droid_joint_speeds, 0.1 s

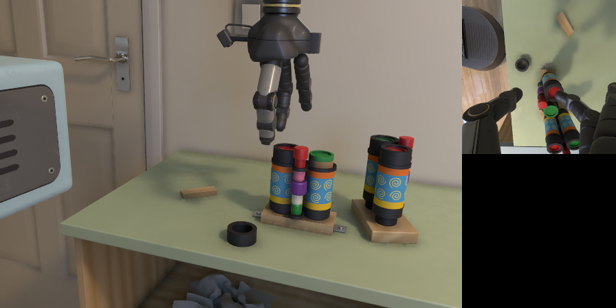R joints 9 34 3 112 -3 33 -10, 667 -68 972, 1 0 -100, 99 11 1, 63, tips 0 -44 176, 30 125 157, 0 42 178, -30 125 157. Torso joints 581. Camera -14 -318 1144, 86 42 -30, 44 -90 3

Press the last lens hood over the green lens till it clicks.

[-0.02, 0.04, 0.07, 0.38, -0.26, -0.40, -0.35, 0.58, 0.000, 0.000, 0.000, 0.000, 0.000, 0.000, 0.000, 0.000, 0.000, 0.000, 0.000, 0.000, 0.000]
